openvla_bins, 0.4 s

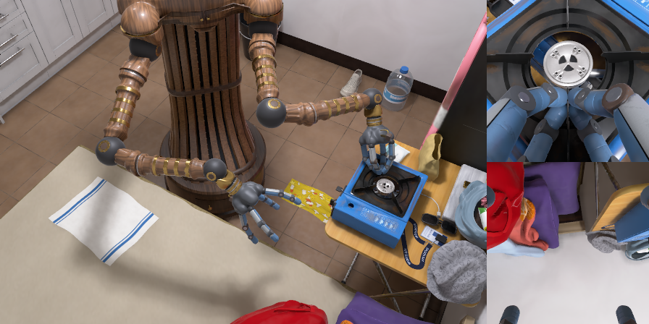R 112 208 1612, 74 64 19, 66 -67 -34, 195, tips 0 -110 179, 109 0 179, 0 109 179, -109 0 179. L 540 30 1800, 17 97 18, -58 25 -77, 6, tips 0 13 178, 13 -1 179, 1 -12 178, -12 2 177. Camera 1810, 0 -61 -79

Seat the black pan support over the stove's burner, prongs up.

128 128 128 128 128 128 255 128 128 128 128 128 128 128 128 128 128 128 128 128 128 128 128 128 128 20 128 131 128 131 128 128 129 124 128 124 128 129
